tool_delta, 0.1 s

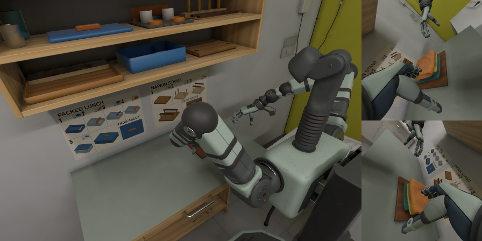R 306 629 898, -21 98 1, -98 -21 5, 81, tips 12 -10 103, 18 85 105, 3 90 106, -11 90 102. L 43 628 730, 9 97 21, -38 23 -90, 81, tips 12 10 103, 18 -89 104, 3 -89 105, -10 -90 102. Base. Camera 800, -3 55 83, 100 6 0

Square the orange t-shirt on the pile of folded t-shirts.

R507493499500500500500t501500499i500504498m500500500r500500500 L507505498498500499500t500500500i500500500m500500500r500500500 B500500500
